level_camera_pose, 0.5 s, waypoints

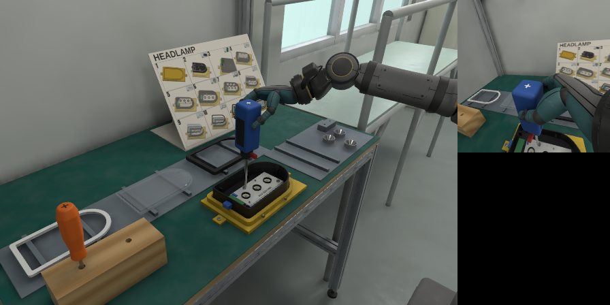R 42 304 648, -61 62 -49, -66 -5 75, 35, tips 15 14 105, 20 63 105, 4 62 105. Base. Camera 507, 0 51 86, 100 -1 0
R511576412439562451434495575035t500500500i500500500m500500500 B500500500

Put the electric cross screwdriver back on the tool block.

R510567411439562451434495575021t504540484i498481495m501480492
